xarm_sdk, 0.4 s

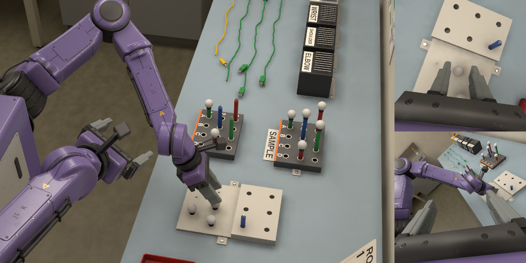R 370 68 411, 20 88 -44, 85 -38 -37, 94. L 523 268 69, 48 7 -88, 14 -99 0, 36. Camera 656 -788 1264, -12 72 -68, 99 16 0
right.set_servo_cartesian([369.9, 68.2, 411.3, -140.2, -55.1, 31.5])
right.set_gripper_position(850)
left.set_servo_cartesian([522.8, 268.3, 69.3, -180.0, -28.9, 7.9])
left.set_gripper_position(328)

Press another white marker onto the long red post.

right.set_servo_cartesian([370.0, 68.3, 411.3, -140.2, -55.1, 31.5])
left.set_servo_cartesian([523.0, 269.7, 34.1, -180.0, -28.9, 7.7])
